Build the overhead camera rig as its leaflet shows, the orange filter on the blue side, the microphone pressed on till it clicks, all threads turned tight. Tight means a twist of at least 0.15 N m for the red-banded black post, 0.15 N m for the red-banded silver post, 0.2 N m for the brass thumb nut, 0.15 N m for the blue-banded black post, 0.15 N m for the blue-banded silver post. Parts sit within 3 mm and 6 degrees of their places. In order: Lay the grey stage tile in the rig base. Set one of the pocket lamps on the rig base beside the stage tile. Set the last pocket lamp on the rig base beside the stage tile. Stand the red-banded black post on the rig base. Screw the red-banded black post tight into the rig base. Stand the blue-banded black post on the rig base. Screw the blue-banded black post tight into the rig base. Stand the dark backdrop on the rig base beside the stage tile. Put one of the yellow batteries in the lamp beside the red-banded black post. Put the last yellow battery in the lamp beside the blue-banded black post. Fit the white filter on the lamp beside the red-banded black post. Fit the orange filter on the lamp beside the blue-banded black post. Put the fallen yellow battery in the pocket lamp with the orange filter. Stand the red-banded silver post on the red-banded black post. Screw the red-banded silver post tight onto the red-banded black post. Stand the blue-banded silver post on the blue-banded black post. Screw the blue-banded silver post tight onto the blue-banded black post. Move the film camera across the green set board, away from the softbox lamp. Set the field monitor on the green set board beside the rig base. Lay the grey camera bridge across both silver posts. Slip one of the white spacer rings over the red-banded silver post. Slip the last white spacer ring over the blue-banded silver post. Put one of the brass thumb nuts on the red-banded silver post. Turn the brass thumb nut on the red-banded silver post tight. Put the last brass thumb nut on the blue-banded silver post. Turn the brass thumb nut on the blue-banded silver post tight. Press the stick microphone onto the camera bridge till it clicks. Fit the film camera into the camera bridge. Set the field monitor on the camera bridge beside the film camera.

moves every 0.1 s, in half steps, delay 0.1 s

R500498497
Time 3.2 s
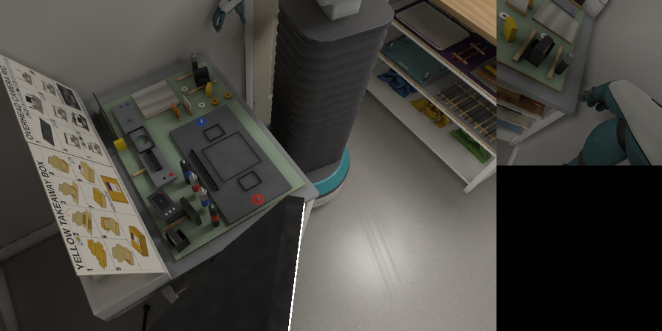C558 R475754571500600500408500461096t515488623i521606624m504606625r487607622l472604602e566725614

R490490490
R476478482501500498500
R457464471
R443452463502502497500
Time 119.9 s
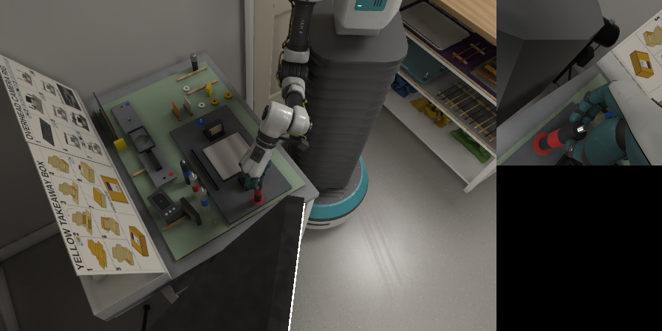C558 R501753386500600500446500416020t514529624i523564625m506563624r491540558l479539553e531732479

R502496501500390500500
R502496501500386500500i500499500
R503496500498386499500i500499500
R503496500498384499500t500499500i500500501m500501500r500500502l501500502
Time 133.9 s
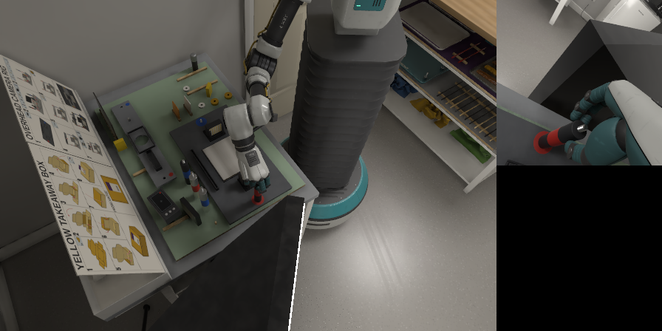C558 R501753386499600500554501416026t514527624i523568625m507567625r491540560l479539554e504725482

R503494500500384497500t501505500i500496500m500496500r499501506l500500505
R504494501498410499500t500505500
R503494502500446497500i500496500
R502496504500490500500t500503499i500500499m500501500
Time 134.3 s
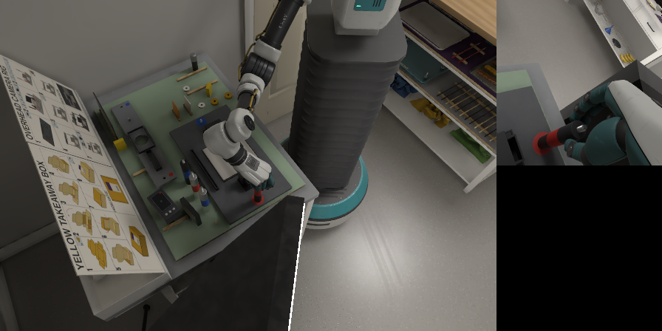C558 R501753386500600499595500469021t515529625i524565625m506564625r490540566l478539559e501716466

R502496504502528501500t501508497i500498499m500499499r500500498l500501498
R500496503502572501500t501512496i499496498m500497498r500500497l501500497
R502496501500604500500t501511497r500500497l501501497
R503496502500618500500i499495499m499495499r500500497l501501497
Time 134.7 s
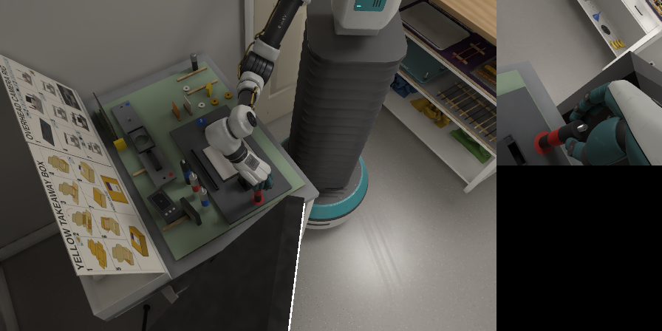C558 R501753386500600501583501444019t515531623i524565625m507565624r490540564l479539557e500718469

R504496501500618500500r500500497
R504496498500616500500r500500497l500500498
R504496498499614502500t502511498i499494499r500500497l500500498
R503496500499614502500
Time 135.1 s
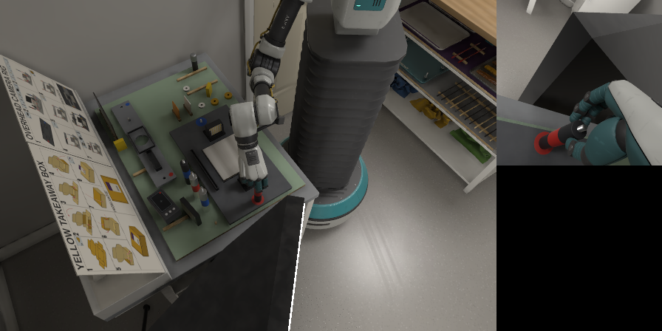C558 R501753386501600500517500402018t515530624i523564625m506563625r490541560l479540554e507727483

R503496500500614500500t502512497r500501497l500501498
R501498498502606501500
R501496498502588501500t502510497i499496499m500497499
R501496498500534503500t501504499i500498500m500499500r500500501
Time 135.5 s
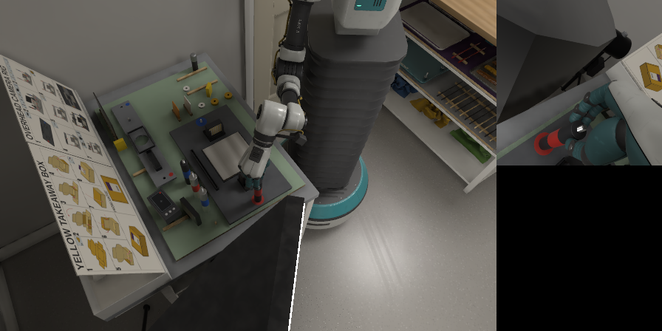C558 R501753386501600499446500416018t515530624i523564625m506563625r490541557l478541552e528733481

R500498500502470501500t500499500i500501500m500501500r500499501l500499501
R500498500502420501500t500498500i500503500m500503500
R500498500502396501500t500497500i500505500m500504500
R502498501502386501500i500503500m500502500
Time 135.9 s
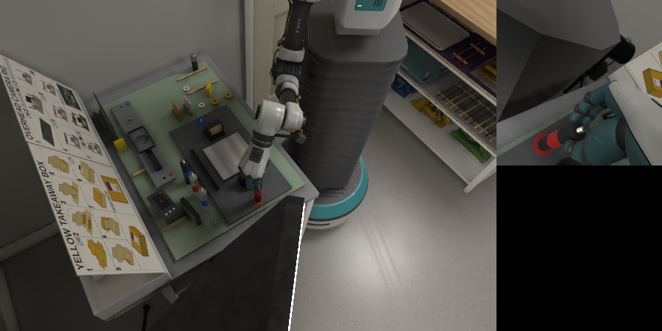C558 R501753386500600500467500406023t515527625i523566625m506565625r490540558l478540553e526733482

R503498502500386500500m500501500
R503496502501384498500r500500502l501500502
R503496502501380498500m500501500l501498503
R503496500501376498500r500501504l501498503
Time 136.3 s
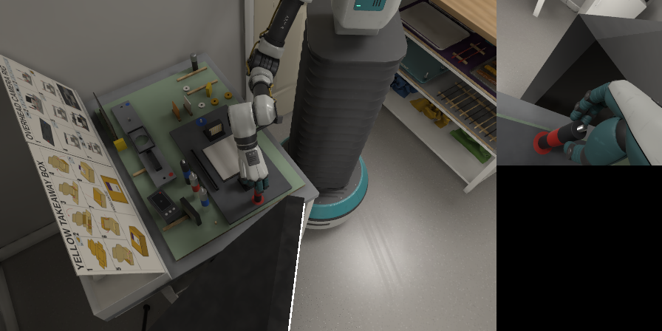C558 R501753386499600500542501409027t515526625i523568625m506567625r490540559l478540554e506727483

R503496500498376499500m501501500r500500504l501499503
R503494500500392497500t500505500i500495500m501496501r500500505l500501504
R503492502500422497500l500501503
R503494502500456497500m500496500
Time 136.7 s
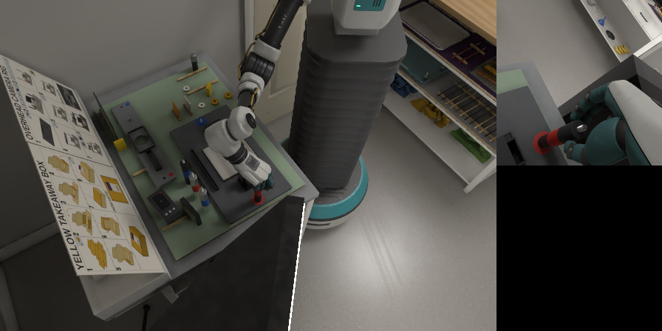C558 R501753386500600500594500465023t515528625i523565625m507566626r490540565l479539559e501717468

R502494504500482500500t500504499i500499500m500499499
Rt501510497i500497499m500498498r500500498l500500498
R502496504500500500500t501513496i499495498m500496498r500500497l501500497
R503496502r500500497
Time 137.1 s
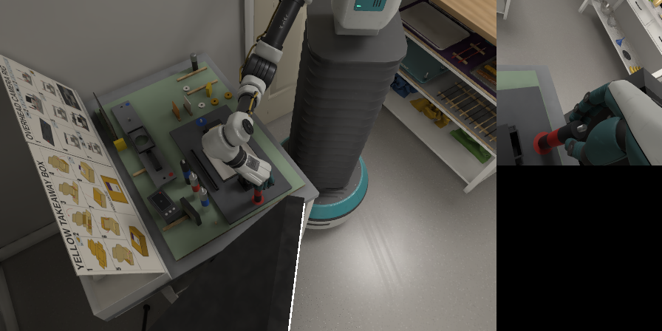C558 R501753386500600500597500477019t515530624i524565625m507564625r490540565l479539558e502714462

Rt501512497i499493498m499494498r500500497l501501497
R503494502500502500500r500500497
R503496502500516500500r500500497l500500498
R503496502500536500500r500500497l500500498
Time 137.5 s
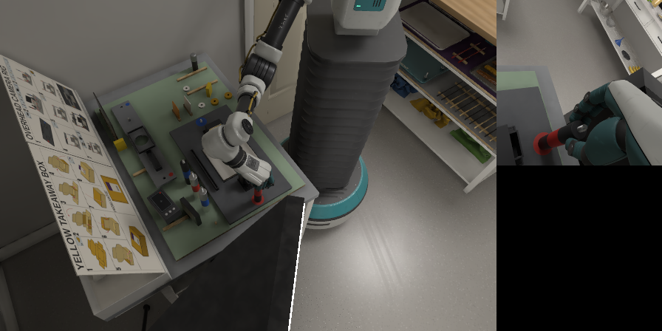C558 R501753386501600500597499476018t515530624i524564625m506563625r490540561l479540555e502714463

R502496501502570501500
R502496501502600501500t502513496r500501497l500501498
R503496502499616502500
R503496502497620500500
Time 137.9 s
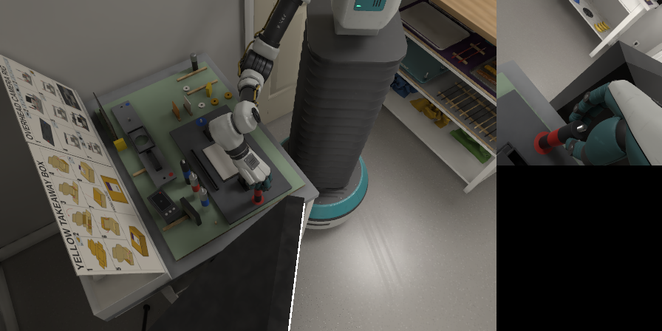C558 R501753386500600501571501430018t514531624i524564625m506563625r490541557l479541552e500720474

R504496501498616499500r499501499l500501499
R503496500500612500500
R503496500502612501500
R503496500502614501500
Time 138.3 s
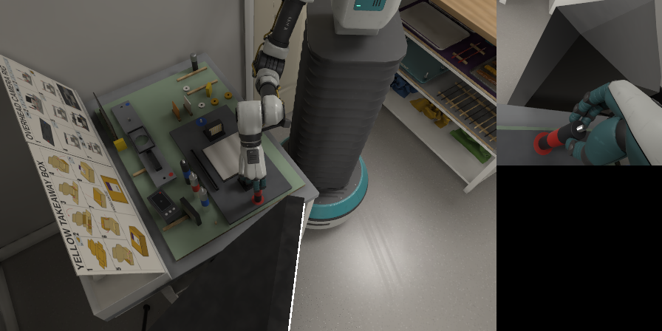C558 R501753386501600500501500400018t514531624i524564625m506563625r490542556l478542551e511729484

R503496500502608501500
R501496498500592503500t502511497m500496499r500501499
R501496498500540503500t501505499i499497500m500498500r500501500
R501496498502478501500t500499500i500501500m500501500r500499500
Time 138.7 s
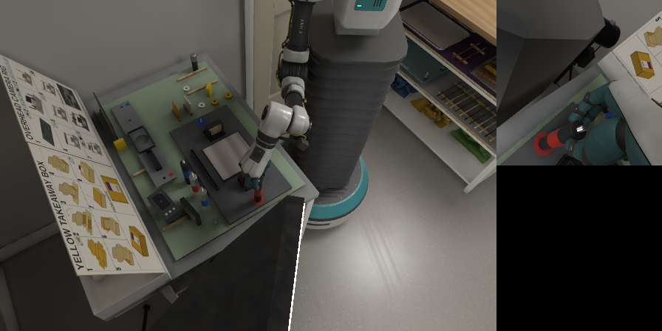C558 R501753386500600499438500422018t514530624i524563625m506563625r490542556l478542551e531733480

R500496500502424501500t500498500i500503500m500503500r500499500
R500498500502398501500t500498500i500504500m500504500
R500498503500388500500m500503500
R503498502501386498500
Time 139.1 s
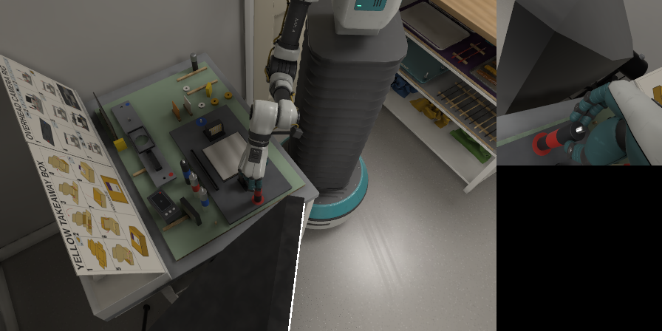C558 R501753386499600500484500401025t515527625i524567625m506566625r490541556l478542551e522732483

R503498502501384498500
R504496501501382498500t500499500m500501500r500499504l500499501
R503496500501380498500r500499503l501498505
R503496500500378497500r500499507l500499504
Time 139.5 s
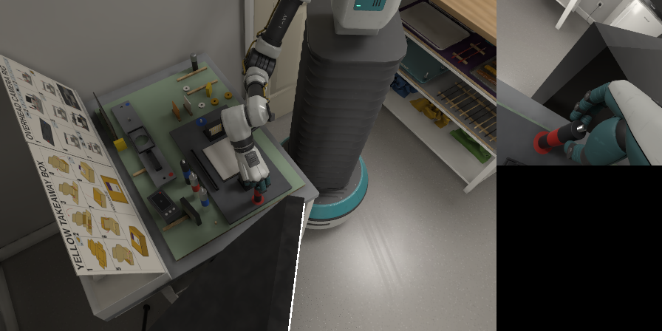C558 R501753386499600500559501419026t515526624i524568625m506567625r490541558l478541552e503725481

R504496501500390497500t500505500i500495500m501496500r500500507l501499507
R504494501500418497500
R505496504500460500500m500496500
R505496504500502500500t501504498i500499499m500500499
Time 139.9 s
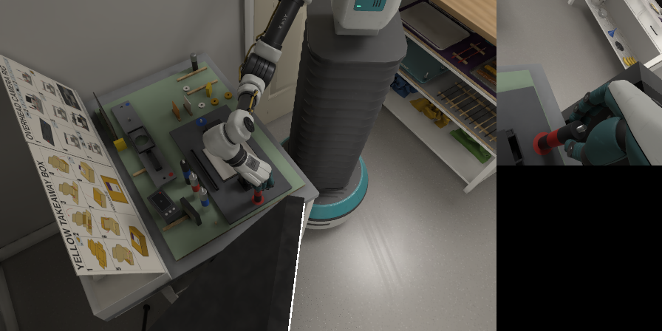C558 R501753386500600500596500472021t515528625i524564626m507564625r490540566l479539559e502715465

R502496504500542500500t501510497i499497499m500499499r500500497l500500497
R500498503500582500500t501514496i499495498m500497498
R503496502500610500500t502512497r500500497
R504496501500620500500t502512497i499494498m500496499r500500497l501500498
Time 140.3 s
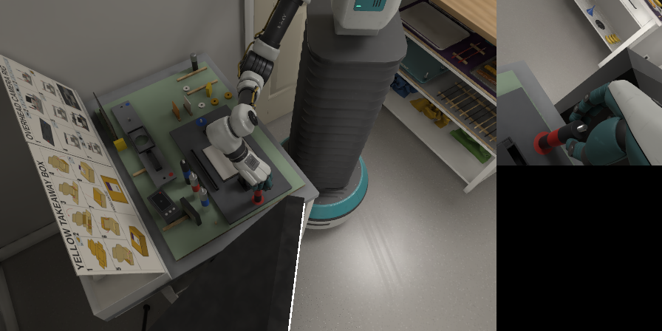C558 R501754386500600500580500440018t514530624i523564625m506564624r490540563l479539557e500718471

R506496499500620500500t503511497l501501498
R506496499499618502500r500500497l501501498
R504496501499618502500r500500497l500500498
R503496500499616502500
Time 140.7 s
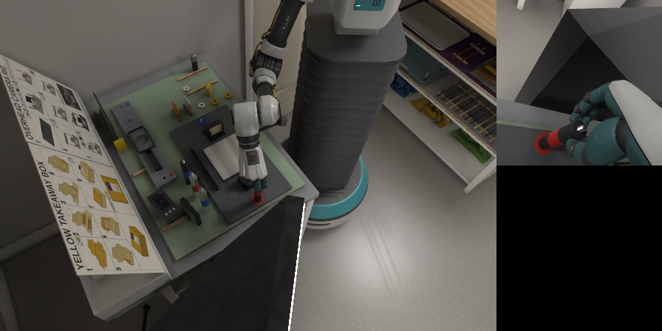C558 R501753386500600500511500401018t514530624i523564625m506563624r490540560l479540555e509728483

R503496500502612501500r500501497l500500498
R504496498502600501500
R504496498500572503500t502508498i500496499m500497499r500500499
R503496500500510503500t501502500i500499500m500499500r500499501l500500501
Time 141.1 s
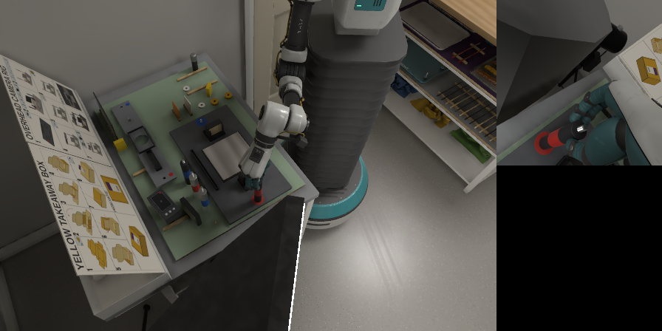C558 R502753386501600500442500419018t514530624i523564625m506563624r490541557l479540552e530733480

R503496500502448501500t500499500i500502500m500502500
R500496500502408501500t501497500i500503500m500503500r500500501
R500496500500390500500i500503500
R502496501500384500500i500501500
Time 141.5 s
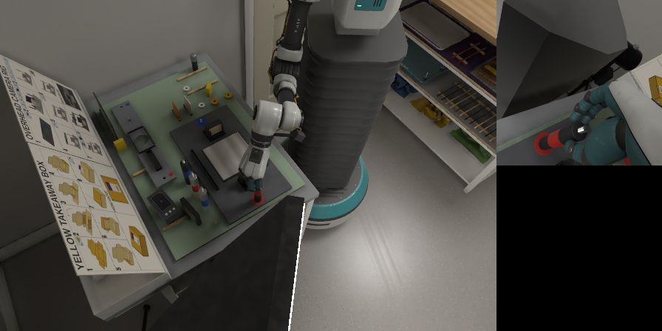C558 R502753386500600500474500403024t514527624i524566625m507566624r490540558l478540553e525732482

R503496502500382500500
R503496502498382499500t500499500r500500501l500500501
R502496501498380499500i500501500m500501500r500500502l500499503
R500496500501378498500t501499500l500499504
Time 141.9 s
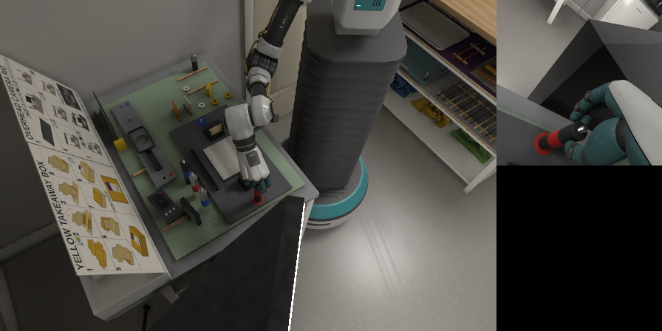C558 R502753386499600500552500414025t514526624i524567625m507567625r490540559l478540554e504726482

R501496498501380498500t501505500i500496500m500496500r500500506l501499505
R503494500500408497500t501505500i500496500m500496500
R504494501500442497500i500496500
R505494504498486499500t500503499i499500500m500501500
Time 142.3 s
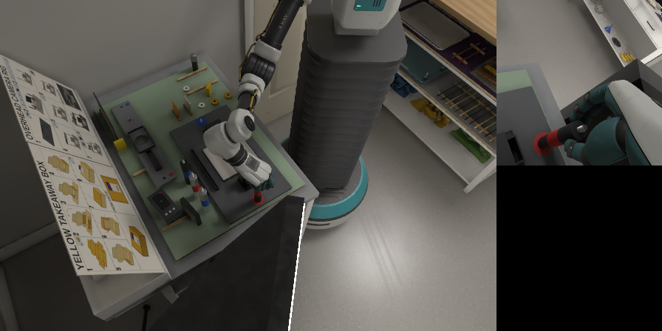C558 R501754386500600500595500469021t515528625i524564625m507564625r491540565l479539559e502716466

R503496502500524500500t500508498i499498499m500499499r499501498l500501498
R502498504502568501500t501513496i499496498m500497498r500500497l501500497
R503496502502602501500r500500497l501500497
R503496502499620502500t502512497i500495499m499496499r500500497l501500497
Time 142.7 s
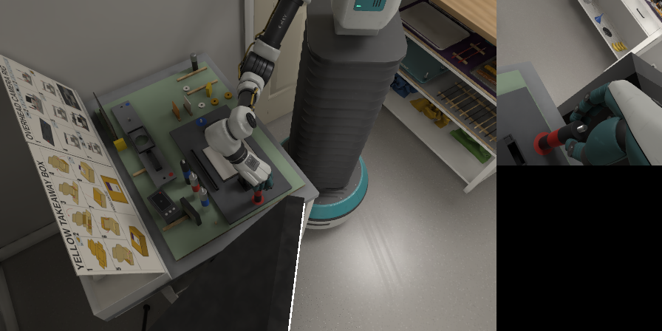C558 R501754386500600501584501446019t514530624i523564625m507564624r490540563l479539557e501717469

R504496501497620500500r500500497
R504496501497620500500r500500497l500500498
R504496498500618500500r500500497l500500498
R504496498500616500500
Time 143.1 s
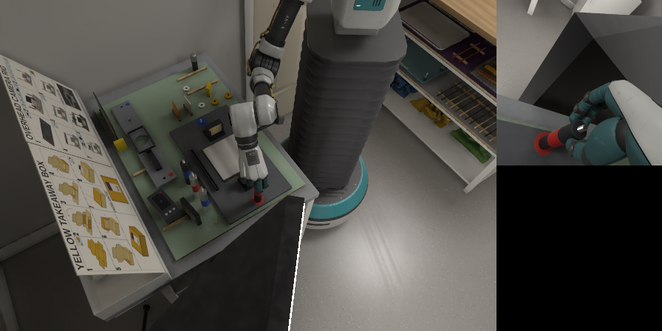C558 R501754386500600500518500402018t514530624i524564625m506563624r491540559l479539554e507727483

R503496500502614501500r499501498l500501498
R503496500500606503500
R503496500500592503500
R503494500500560503500t504512497i499494499m500495499r500501499l500501499
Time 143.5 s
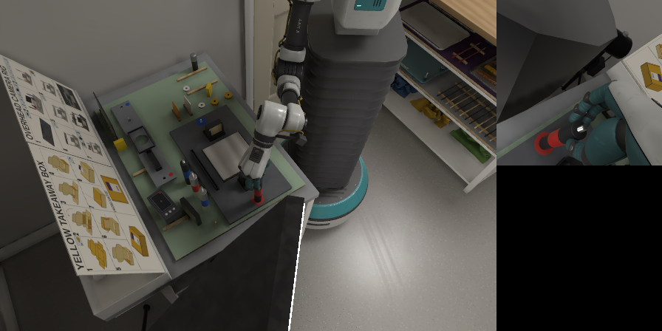C558 R502754386501600500447500415018t514530624i524563625m506563624r490541557l479540552e528733481

hold
hold
Rt504513497r500502499l500501499
R503496500
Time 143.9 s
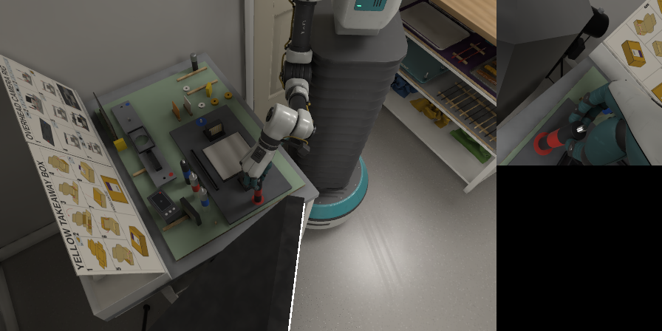C558 R501753386500600500432500427018t514530624i524563625m506562625r490542556l478541551e535732478

R503496500500490500500t502508498i499497499m500498499r500501500
R503496500500462500500t500501500i500499500m500499500r500499501l500499501
R503496500500430500500t500498500i500502500m500502500
R502496501500404500500t500496500i500504500m500504500r500499500
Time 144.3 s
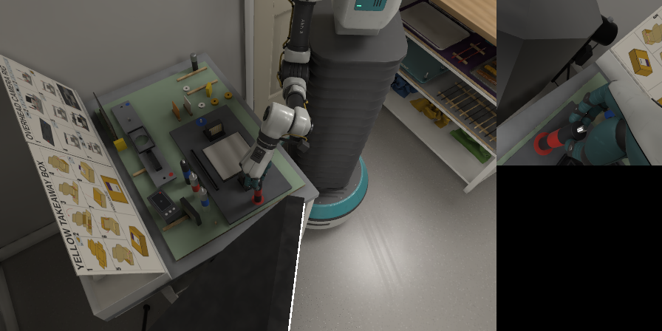C558 R502753386500600500445500417020t515528625i524564626m505563625r490542556l478541551e533732479

R502498501500390500500
R500498503500384500500
R502496501500382500500i500502500m500501500r500498502l501500501
R502496501501382498500i500501500m501501500r500499506l501500503
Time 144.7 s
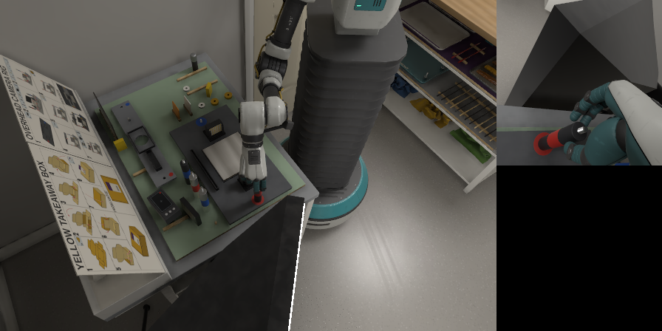C558 R502754386499600500516500401027t515525625i524567626m506567625r490542556l478541552e513730484

R502496501500380497500m501501500r500499506l501499503
R502496501500378497500l501497504
R502494501498386499500t500506500i500495500m500496501r500500505l500498505
R502494501500412497500
